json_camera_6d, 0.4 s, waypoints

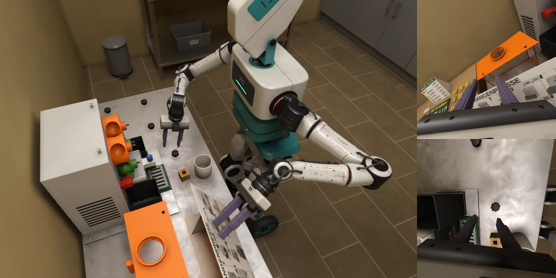R -181 24 1404, -19 72 67, 96 0 28, 58. L 35 274 880, -71 71 4, -24 -29 92, 52. Base. Camera 1190, 0 -66 -75
{"right": {"position": [-0.181, 0.024, 1.404], "rotation": [-0.205, -0.698, 0.686, 0.959, -0.005, 0.282], "gripper": 0.058}, "left": {"position": [0.035, 0.274, 0.880], "rotation": [-0.666, -0.643, -0.378, -0.241, -0.294, 0.925], "gripper": 0.052}, "base": [0.000, 0.000, 0.000]}

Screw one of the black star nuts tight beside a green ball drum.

{"right": {"position": [-0.175, 0.046, 1.466], "rotation": [-0.138, -0.746, 0.652, 0.990, -0.100, 0.095], "gripper": 0.058}, "left": {"position": [0.035, 0.273, 0.880], "rotation": [-0.666, -0.643, -0.378, -0.241, -0.294, 0.925], "gripper": 0.052}, "base": [0.000, 0.000, 0.000]}
